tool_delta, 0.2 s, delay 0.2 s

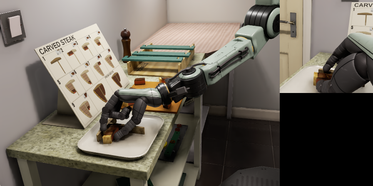R -104 402 698, -57 69 -45, -82 -46 32, 13, tips 20 34 149, 21 78 150, 8 54 77, -13 51 68. Camera 437, -3 39 92, 100 7 0

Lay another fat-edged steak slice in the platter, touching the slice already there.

R497523504500500500517t500489500i499511500m500500509r500497511
